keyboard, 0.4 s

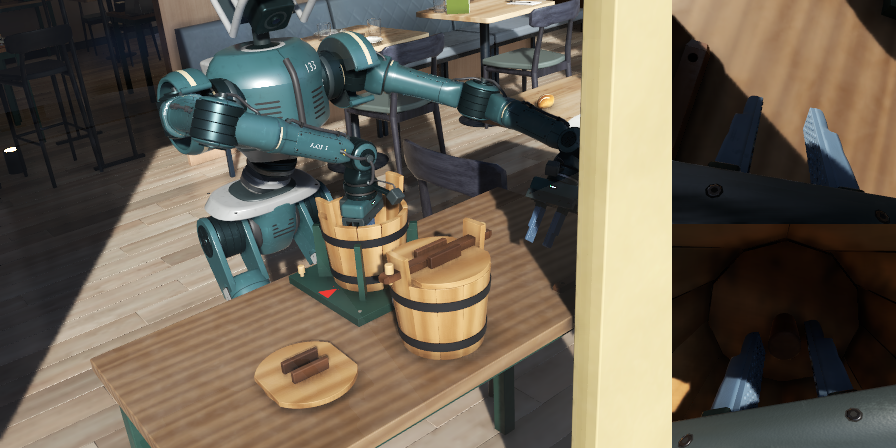R -10 678 1374, -1 100 0, -41 0 -91, 32. L 346 690 1368, -46 80 -38, -64 0 77, 33. Base. Camera 756, -4 41 91, 99 11 0

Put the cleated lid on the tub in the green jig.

R> r82
